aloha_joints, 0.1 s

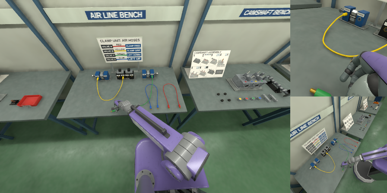R joints -41 69 6 14 -26 21, 464 431 37, -14 42 -90, 95 32 0, 13, tips 17 25 104, 17 70 105, 6 36 87, -9 32 78, -18 33 70. Torso joints 707. Base. Camera 27 169 855, 57 -3 -82, -5 -100 0
[-0.715, 1.201, 0.006, 0.237, -0.446, 0.368, 0.14, 0.017, 0.025, 0.104, 0.017, 0.070, 0.105, 0.006, 0.036, 0.087, -0.009, 0.032, 0.078, -0.018, 0.033, 0.070, 0.707, 0.000, 0.000, 0.000]

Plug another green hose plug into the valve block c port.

[-0.762, 1.179, 0.013, 0.141, -0.407, 0.509, 0.14, 0.017, 0.024, 0.105, 0.017, 0.070, 0.105, 0.006, 0.036, 0.087, -0.009, 0.031, 0.078, -0.018, 0.033, 0.071, 0.707, 0.000, 0.000, 0.000]
